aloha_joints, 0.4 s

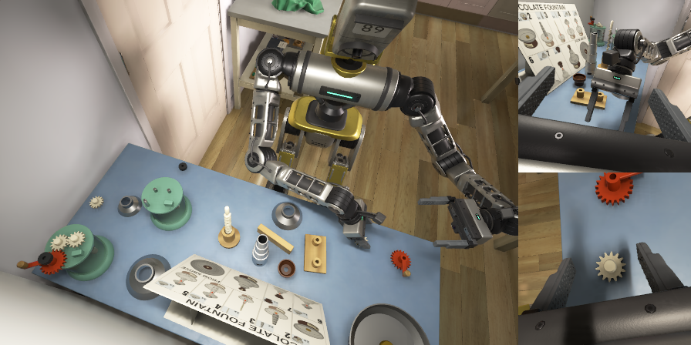R joints 49 -4 -61 83 -122 73 -23, 398 198 70, -1 63 -77, 100 1 0, 72. L joints 5 43 25 98 -53 90 -67, 393 307 235, 27 -96 -7, -96 -26 -8, 110. Torso joints 383. Base. Camera 791 -78 926, -51 -11 -85, -27 96 4
[0.083, 0.758, 0.440, 1.719, -0.928, 1.570, -1.161, 1.00, 0.863, -0.066, -1.065, 1.453, -2.134, 1.269, -0.393, 0.66, 0.383, 0.000, 0.000, 0.000]

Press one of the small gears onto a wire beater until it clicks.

[0.084, 0.758, 0.440, 1.718, -0.928, 1.570, -1.161, 1.00, 0.856, -0.068, -1.069, 1.439, -2.137, 1.253, -0.402, 0.66, 0.383, 0.000, 0.000, 0.000]
